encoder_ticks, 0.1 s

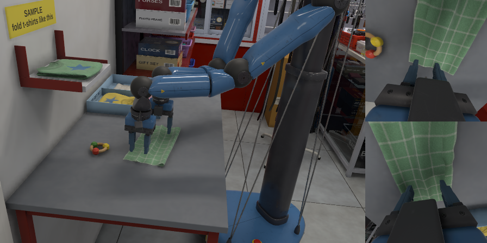R joints -17 17 84 0 -100 -40, 520 -80 846, 0 0 -100, 84 -55 0, 69. L joints -14 42 46 1 -86 -110, 655 70 865, 3 -2 -100, -83 55 -3, 40. Torso joints 720. Base. Camera 963 995 1443, -41 -80 -43, -90 42 7
1853,2241,2999,2047,905,1598,69,1889,2525,2568,2055,1071,800,40,720,0,0,2048

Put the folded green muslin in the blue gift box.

1855,2245,3007,2047,892,1585,66,1889,2515,2591,2055,1058,812,41,720,0,0,2048
